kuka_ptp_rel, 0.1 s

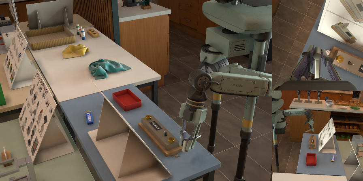R joints -114 96 73 123 88 89 136, 526 341 898, 25 16 -95, 55 -84 0, 22. Torso joints 589. Base. Camera 951 1171 1621, -24 -85 -47, -95 29 -4

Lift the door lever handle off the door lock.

PTP_REL {A1 -0.33, A2 -0.91, A3 1.71, A4 0.44, A5 1.66, A6 -0.95, A7 0.05}
GRIP(12.8)
